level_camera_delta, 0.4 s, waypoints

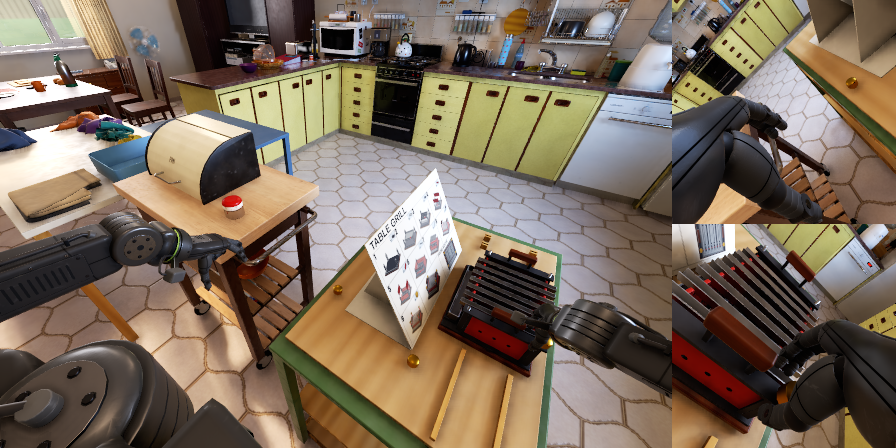R 406 523 292, 2 100 3, 58 -3 81, 37, tips 12 14 104, 20 63 105, 6 63 105, -8 34 56, -18 33 50. L -239 443 398, 7 99 8, -59 10 -80, 77, tips 13 5 104, 20 -84 105, 5 -84 105, -9 -34 55, -18 -33 50. Base. Head 36 38. Camera 656, 0 62 78, 100 0 0

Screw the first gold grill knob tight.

R524500467500500500498t500501500i500500500m500499500r500501500l500500500 L500499499500500500500t500499500m500500500r500500500l500500500 B500500501 E499500
